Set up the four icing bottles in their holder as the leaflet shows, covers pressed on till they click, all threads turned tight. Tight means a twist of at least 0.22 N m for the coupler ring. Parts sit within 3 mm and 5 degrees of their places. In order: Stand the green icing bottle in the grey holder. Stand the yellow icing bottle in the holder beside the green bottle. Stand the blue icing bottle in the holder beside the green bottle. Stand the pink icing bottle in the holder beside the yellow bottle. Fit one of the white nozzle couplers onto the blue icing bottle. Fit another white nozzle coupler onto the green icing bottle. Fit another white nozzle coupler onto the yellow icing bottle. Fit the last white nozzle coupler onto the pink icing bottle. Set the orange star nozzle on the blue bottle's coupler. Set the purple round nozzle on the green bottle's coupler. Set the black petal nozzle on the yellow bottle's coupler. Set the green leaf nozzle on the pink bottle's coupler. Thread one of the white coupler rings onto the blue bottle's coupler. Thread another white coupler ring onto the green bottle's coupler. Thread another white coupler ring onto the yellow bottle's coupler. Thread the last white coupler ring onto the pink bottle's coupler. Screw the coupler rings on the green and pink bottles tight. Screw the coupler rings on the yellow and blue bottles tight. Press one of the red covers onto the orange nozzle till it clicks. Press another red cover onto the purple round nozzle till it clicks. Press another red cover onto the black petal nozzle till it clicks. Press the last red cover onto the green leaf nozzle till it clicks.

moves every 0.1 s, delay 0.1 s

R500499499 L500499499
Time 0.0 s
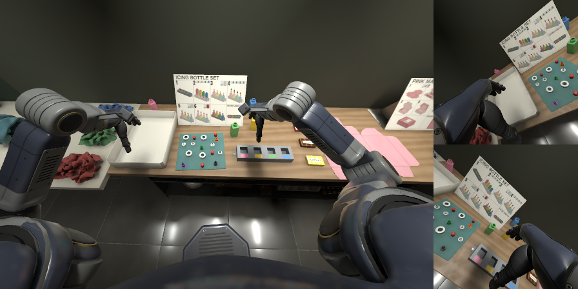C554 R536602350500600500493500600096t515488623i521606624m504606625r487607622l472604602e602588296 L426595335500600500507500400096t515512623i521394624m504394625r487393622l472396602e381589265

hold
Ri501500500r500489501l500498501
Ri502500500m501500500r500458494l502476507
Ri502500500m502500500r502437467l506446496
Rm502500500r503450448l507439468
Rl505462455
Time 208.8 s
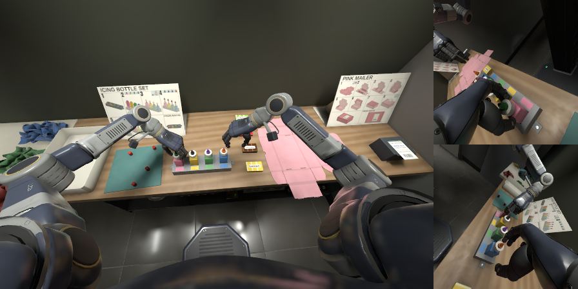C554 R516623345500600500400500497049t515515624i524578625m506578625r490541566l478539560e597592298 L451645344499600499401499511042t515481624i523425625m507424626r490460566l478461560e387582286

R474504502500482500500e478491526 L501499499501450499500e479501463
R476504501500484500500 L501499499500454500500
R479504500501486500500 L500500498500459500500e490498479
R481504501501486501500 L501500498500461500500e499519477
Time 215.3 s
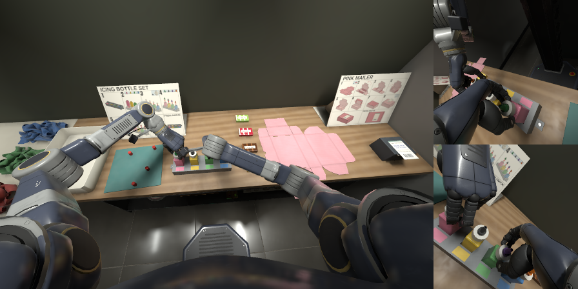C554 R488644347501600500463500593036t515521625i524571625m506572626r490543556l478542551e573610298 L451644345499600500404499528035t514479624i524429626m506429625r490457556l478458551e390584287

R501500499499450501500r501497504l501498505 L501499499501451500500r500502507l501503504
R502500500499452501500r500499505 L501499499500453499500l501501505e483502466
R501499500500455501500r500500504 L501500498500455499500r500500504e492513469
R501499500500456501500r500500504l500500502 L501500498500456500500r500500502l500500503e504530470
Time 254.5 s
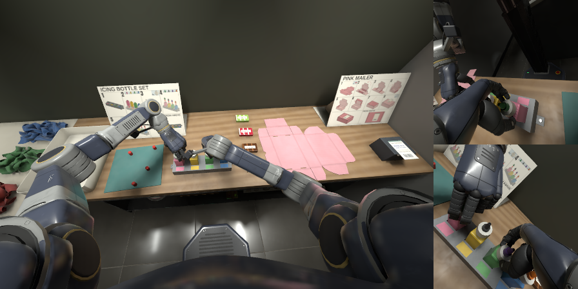C554 R488645347500600500474500597026t509526623i525565625m506568625r491540559l479539554e567615294 L452645345500600500425500566041t515481624i524426625m506425626r490460566l479461560e400583299

R502499499500513499500
R502499499500510500500t514533487l500501498
R502499499500505500500t515533487i496485494r499501499
hold
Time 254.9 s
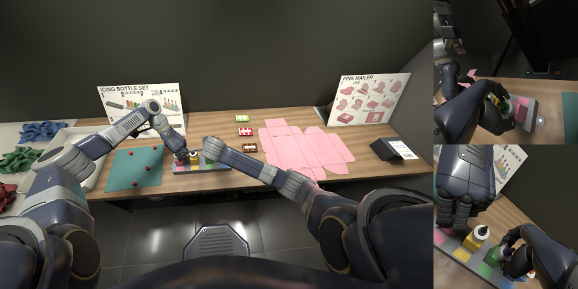C554 R488645347500600500487500599025t508527623i525564625m506568625r491541557l479541552e565615295 L452645345500600500425500566041t515481624i524426625m506425626r490460566l479461560e400583299

Rt517533487m500480492r499501499l500501499
hold
Rt509517496i497492498m499490497 L501498498t500504500i500496500m500496499
R502499499500500500500t499500500i500499500m499500500l500499501 L501497498m500496499
R502499499500498500500t499499500i500501500m499501500r500500501 L501495499m500497500
R502499499500497500500t500498500i500503500m500503500 L501492499
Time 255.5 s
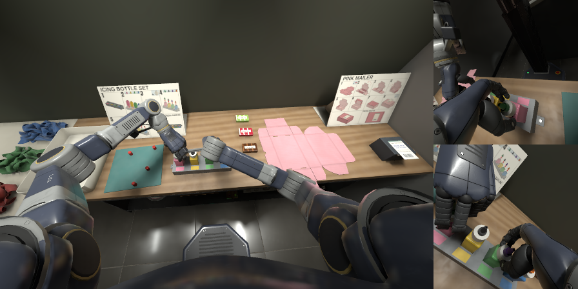C554 R489645347500600500486500599027t507525623i526565625m506569626r490542556l478541551e565615295 L451645345500600500425500566047t515484624i524422625m506422625r490460566l479461560e400583299

R501499499500485500500t501497500i500504500m500503500 L501491499
R501499499499464500500t503492500i500508500m500507500r500500502l501500501e527491500 L501492499
R501499499499451500500t505491500i499511500m500508499 L501492499
R501499499500449501500t506493500m500505499r500499506l501499505 L501492499
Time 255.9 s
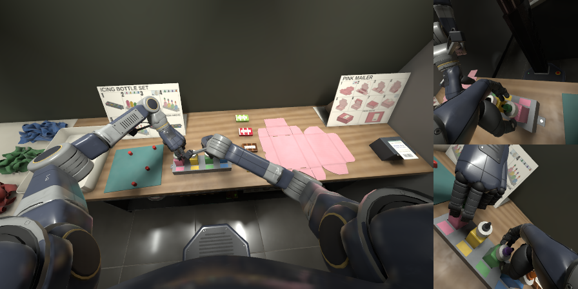C554 R489645347501600500451501587039t509519624i526572625m506575626r490542558l478541552e574612295 L451641345500600500425500566048t515485624i524422625m506421625r490460566l479461560e399581299

R501499498500449501500t504497501i498504500m500502500 L501492499
R501499499500451501500t503500500r500500504l500499503 L500492499
R500498500500457501500t502501500r500500502l500500502 L500493499
R499494500500475502500t501501500r500500502l500500502e500484516 L500493499
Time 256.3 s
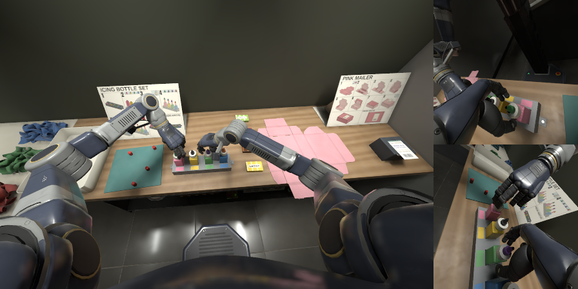C554 R489646347501600500405501531049t514515624i524578625m506579625r490541563l478539557e580601303 L451638345500600500425500566048t515485624i524422625m506421625r490460566l479461560e398580299

R499491499500492501500 L500492498
R500488498l500500502 L500491498e499493502
R500485498r500499501l501500501 L501491498500499500500
R501484499 L502492499500494500500
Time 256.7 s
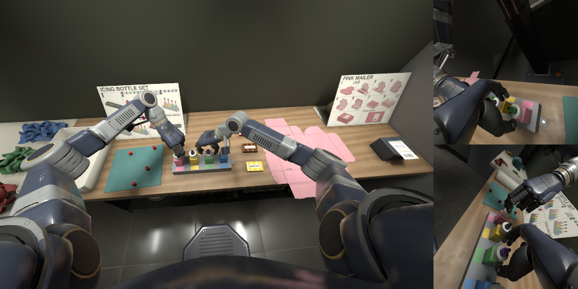C555 R488641347500600501401500517048t515516624i524578625m506579625r490541565l478539559e581598306 L451635345500600500425500566048t515485624i524422625m506421625r490460566l479461560e397578299

R501484499 L503493499500488500500
R500485499500499500500 L504494499500484500500
R501485499500497500500 L506495499500483500500
R506487499500491500500 L507495500500482500500
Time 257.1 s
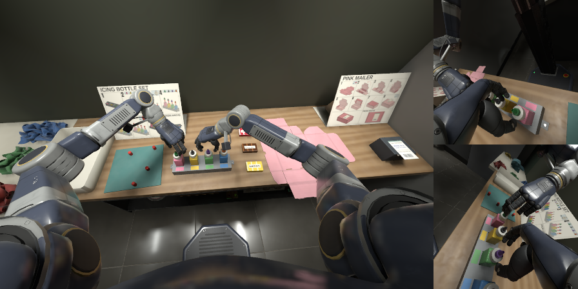C555 R489635347500600501401500516048t515516624i524578625m506579625r490540566l479539559e581596307 L452632345500600500415500553048t515485624i524422625m506421625r490460566l479461560e395579296

R510490500500485500500 L508496500500481500500e492502490
R513493500500482500500 L508497499500481500500e491500490
R514494500500482500500 L508497499500482500500
R515495501499482500500 L508497499501482500500
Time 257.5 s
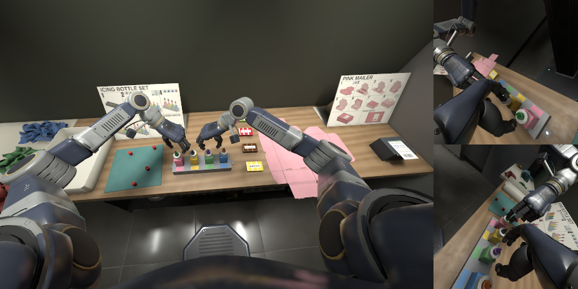C554 R493630347500600501400500493048t515516624i524578625m506579625r490540566l479539559e582592310 L456630345500600499403500523048t515485624i524422625m506421625r490460566l479461560e390580290

R515496500499482500500 L508497499501482500500
R515497500500482500500 L507498499500482500500
R515499501500482500500e498491506 L507498499500481500500
R515501501500482500500e497490507 L508498500500481500500
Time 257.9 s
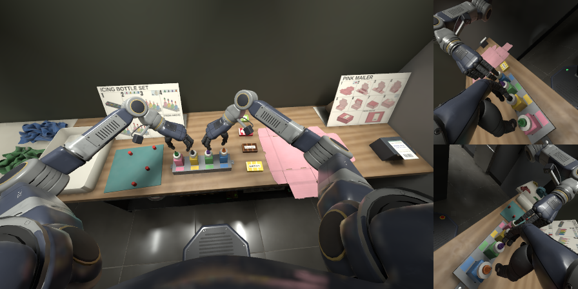C554 R500629348500600500406500466048t515516624i524578625m506579625r490540566l479539559e581589312 L459630345500600499400500495048t515485624i524422625m506421625r490460566l479461560e387582285

R515502500500482500500 L509499500500482500500
R514505500500482500500 L508499499500482500500
R512508500500483499500 L508499499501481500500e496498495
R509511499500483499500 L508500499501481500500e496497496
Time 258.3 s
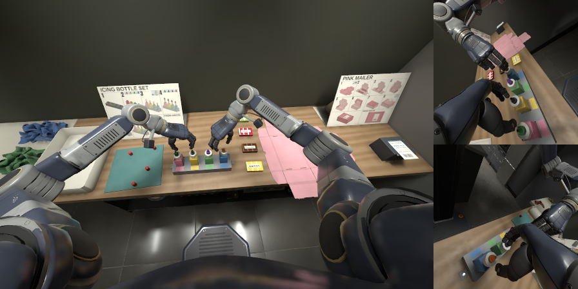C554 R505631349499600500417500444048t515516624i524578625m506579625r490540566l479539559e580587313 L462629345500600499404499471048t515485624i524422625m506421625r490460566l479461560e386583283

R505513499500482500500 L508500499500482500500e498498499
R503514499500482500500 L508500499500482500500
R501514499500482500500 L508501500500481500500
R500513499500482500500 L508503500500481500500
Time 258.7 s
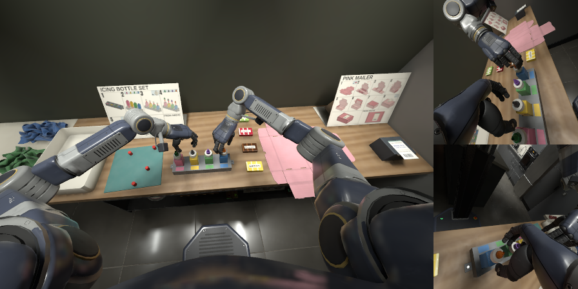C554 R508636349499600500435500424048t515516624i524578625m506579625r490540566l479539559e574586316 L466629346500600499416499445048t515485624i524422625m506421625r490460566l479461560e385582282

R500512499500483499500 L508504499500482500500
R501509499501486499500 L507504499501482500500
R501507499501489500500 L505504499501481500500
R500505499500494500500 L504505498500481500500
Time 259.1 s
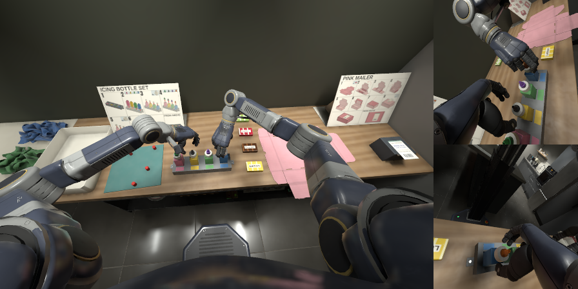C555 R508642349500600500457500410048t515516624i524578625m506579625r490540566l479539559e567585319 L469631346500600500435500424048t515485624i524422625m506421625r490460566l479461560e387585282

R500504499 L504506499500481500500e510512504
L503507499500481500500e511512505
R501500498 L502507499500482500500e512513504
L501507499500482500500e513514504
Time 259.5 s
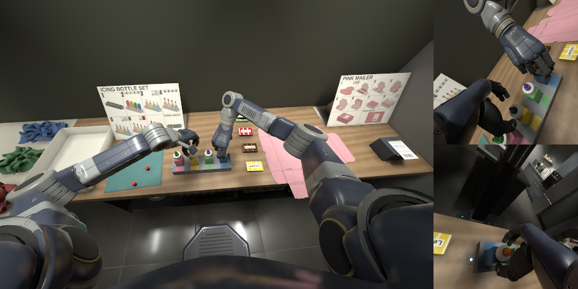C554 R508643349500600500462500408048t515516624i524578625m506579625r490540566l479539559e565585320 L470634346500600500464500407048t515485624i524422625m506421625r490460566l479461560e392592283

L501507499500481501500e513514504
L501507499500481501500e515513505
L500507499500482500500e515512505
L500508499500482500500e515512505
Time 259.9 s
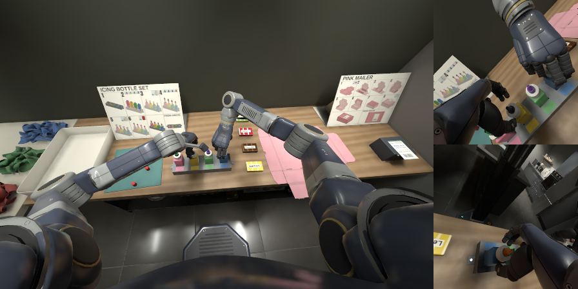C554 R508644349500600500461500408048t515516624i524578625m506579625r490540566l479539559e565586320 L470638346500600499491499400048t515485624i524422625m506421625r490460566l479461560e398598285

L500508499500482501500e516511506
L501507499500482501500e517509507
L501506498500482500500e517509507
L500504499500485500500
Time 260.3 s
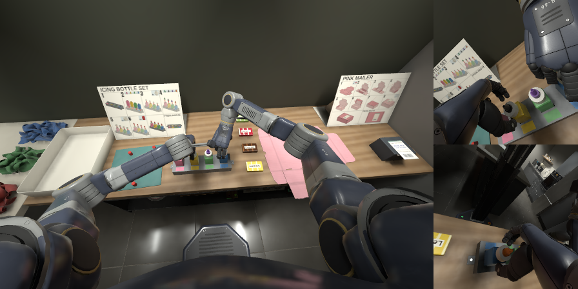C554 R508644349500600500461500408048t515516624i524578625m506579625r490540566l479539559e565586320 L470642346500600499519499402048t515485624i524422625m506421625r490460566l479461560e405603287

L500503499500489501500
L500503499500494500500
L501504499
L500502499
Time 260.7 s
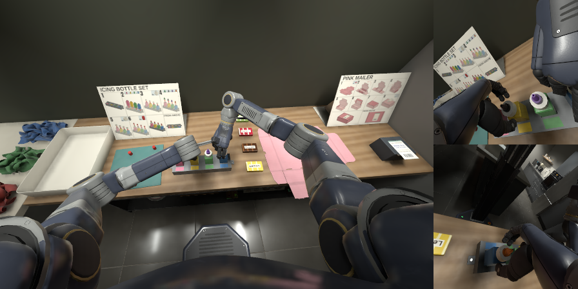C555 R508643349500600500461500408048t515516624i524578625m506579625r490540566l479539559e565585320 L470643346501600499533499406048t515485624i524422625m506421625r490460566l479461560e408605288

hold
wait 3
R501500499
R502500499
hold
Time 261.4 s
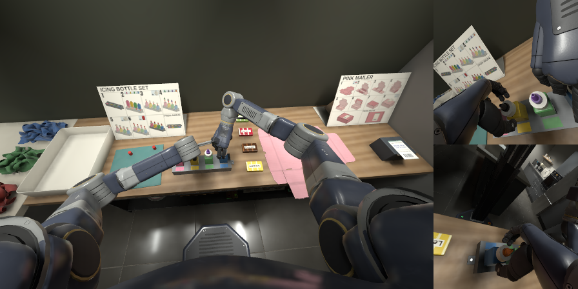C554 R508644349500600500461500408048t515516624i524578625m506579625r490540566l479539559e565585320 L470644346501600499533499406048t515485624i524422625m506421625r490460566l479461560e408605288

hold
Rm500499500 Lt500498500m500501500
R498499499500501500500t500509500i500491500m500491500 L499500499501501501500t500490500i500509500m500509500
R497500499500502500500t500512500i500488500m500488500 L499501499501502501500t500488500i500512500m500512500
R498500499500502500500t500511500i500489500m500489500 L500500499501502500500t500490500i500511500m500511500
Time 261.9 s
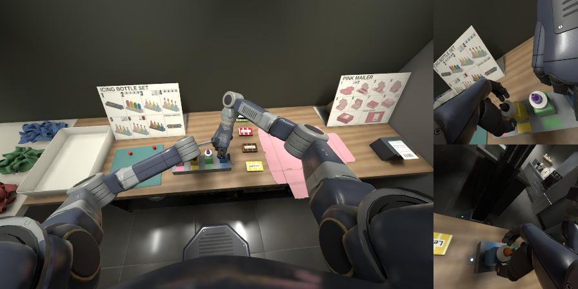C554 R508644349500600500461500408044t515517624i524576625m506576625r490540566l479539559e565585320 L470644346500600500532500405043t515482624i524424625m506424625r490460566l479461560e408605288

R499500499500506500500t501507499i500497500m500496499r500500499e504499499 L500499499501506500500t500494499i499502500m500503499r500499500l500500499
R500500499501525500500t502519494i499493497m500492496r500500497l500500498 L500500499500524500500t501481494i499505498m500506496r500499498l500500498e478488492
R501500499501544500500t504531489i498487496m499487494 L500500499500544500500t503469489i498511496m499512494r500500497l501500497
R501500499500552500500t503528490i498487496r500500497l501500497e541523470 L500500498500553500500t502470489i498514496m499513495r500500497e458466487
